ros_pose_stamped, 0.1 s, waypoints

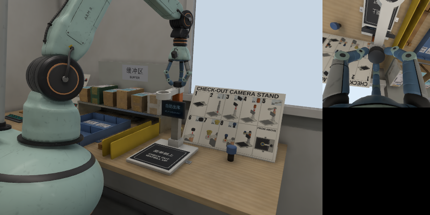R 466 -129 304, -1 0 -100, 30 95 0, 42, tips 0 -29 146, 25 15 146, -25 14 146. Base. Camera -420 -565 420, 84 49 -23, 51 -86 3
pose: {position: {x: 0.4663, y: -0.1288, z: 0.3041}, orientation: {x: -0.150, y: -0.989, z: 0.000, w: 0.004}}
gripper: {position: 0.0419}
thumb: {thumb_x: 0.0000, thumb_y: -0.0285, thumb_z: 0.1459}
index: {index_x: 0.0250, index_y: 0.0153, index_z: 0.1462}
middle: {middle_x: -0.0252, middle_y: 0.0144, middle_z: 0.1459}
base: {forward: 0.0000, left: 0.0000, turn_left: 0.000}

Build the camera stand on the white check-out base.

pose: {position: {x: 0.4659, y: -0.1286, z: 0.3036}, orientation: {x: 0.094, y: -0.996, z: 0.001, w: 0.000}}
gripper: {position: 0.0422}
thumb: {thumb_x: 0.0000, thumb_y: -0.0281, thumb_z: 0.1458}
middle: {middle_x: -0.0251, middle_y: 0.0144, middle_z: 0.1458}
base: {forward: 0.0003, left: 0.0003, turn_left: 0.000}
